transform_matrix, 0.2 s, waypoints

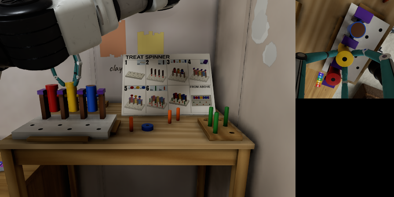R 412 -83 166, -3 -2 -100, -100 0 3, 37, tips 0 -25 198, 21 13 199, -22 13 199. Camera -298 -439 287, 97 9 -24, 9 -100 -1
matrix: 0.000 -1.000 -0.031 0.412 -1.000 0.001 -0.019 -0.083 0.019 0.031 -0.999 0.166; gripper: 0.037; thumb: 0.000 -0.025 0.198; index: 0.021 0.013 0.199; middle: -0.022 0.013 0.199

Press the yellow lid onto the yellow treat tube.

matrix: -0.001 -1.000 0.006 0.412 -1.000 0.001 -0.012 -0.083 0.012 -0.006 -1.000 0.163; gripper: 0.022; thumb: 0.000 -0.006 0.193; index: -0.004 -0.002 0.189; middle: 0.004 -0.003 0.188
